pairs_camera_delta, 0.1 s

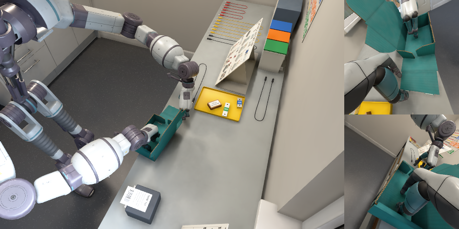R -106 145 1251, 8 62 78, 49 -71 51, 16, tips 21 33 153, 23 83 155, 9 54 93. L 65 -15 1370, 1 48 88, -1 -88 48, 31, tips 21 -23 153, 21 -94 155, 9 -54 93. Base. Camera 1878, -1 -61 -79

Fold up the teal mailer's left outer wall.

R: position x=-2 y=+8 z=+11 rotation rx=+1.1 ry=+0.2 rz=+0.0 grip=+3 thumb thumb_x=+6 thumb_y=-2 thumb_z=+1 index index_x=+0 index_y=+0 index_z=+0 middle middle_x=+0 middle_y=+0 middle_z=+0 | L: position x=-12 y=-6 z=+10 rotation rx=+0.5 ry=-0.2 rz=+0.3 grip=-1 thumb thumb_x=+0 thumb_y=+0 thumb_z=+0 index index_x=+0 index_y=+1 index_z=+0 middle middle_x=+0 middle_y=+0 middle_z=-1 | base forward=+0 left=+0 turn_left=+0.0
